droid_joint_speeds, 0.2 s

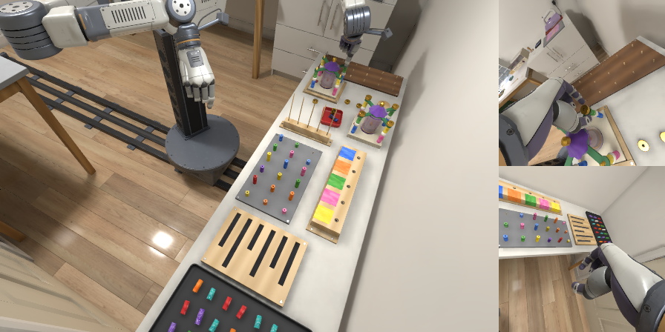R joints 97 54 -92 130 -121 91 -89, 485 -193 1010, 0 0 -100, 97 -26 0, 17, tips 15 24 125, 15 69 126, 6 43 74, -10 40 66, -22 39 60. L joints 96 54 -110 91 77 -109 153, 513 425 918, 0 0 -100, 46 -89 0, 15, tips 15 -26 124, 15 -67 125, 7 -44 74, -10 -40 66, -22 -39 59. Torso joints 675. Base. Camera 1014 -471 1517, -44 38 -81, 61 79 4

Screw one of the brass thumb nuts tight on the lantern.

[0.00, 0.00, 0.00, 0.00, 0.00, 0.00, 0.00, 0.82, 0.000, 0.000, 0.000, 0.000, 0.000, 0.000, 0.000, 0.000, 0.000, 0.000, 0.000, 0.000, 0.000, 0.000, 0.000, 0.00, 0.00, 0.00, 0.00, 0.00, 0.00, 0.00, 0.92, -0.003, -0.026, 0.000, 0.000, 0.019, 0.000, 0.000, 0.000, 0.000, 0.000, 0.000, 0.000, 0.000, 0.000, 0.000, 0.000, 0.000, 0.000, 0.00]
